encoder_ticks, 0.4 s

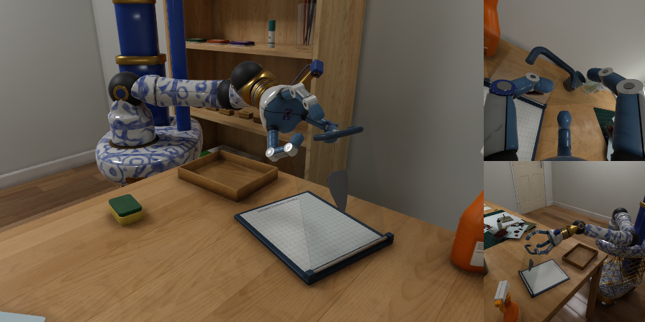R joints -83 93 -108 86 -46 -37 -140, 671 450 190, 91 36 -20, 40 -89 21, 44, tips 0 -25 133, 39 23 146, -16 10 108. Torso joints 336. Camera 1153 320 362, -92 3 -39, 4 100 -1
1099,3104,816,3026,1520,1626,450,44,0,-25,133,39,23,146,-16,10,108,336

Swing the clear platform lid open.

1206,3108,843,3047,1800,1462,319,43,0,-24,134,40,22,146,-16,10,109,336
